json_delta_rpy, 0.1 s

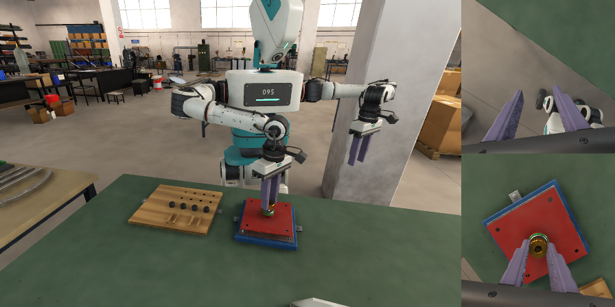R 499 -69 82, 1 0 -100, 56 -83 0, 31. L 340 330 136, 0 0 -100, 42 -91 0, 54. Base. Camera 1061 -263 539, -90 10 -43, 11 99 1

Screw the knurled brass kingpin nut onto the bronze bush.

{"right": {"position": {"x": 0.0, "y": -0.9, "z": -2.2}, "grip": 0.16}}
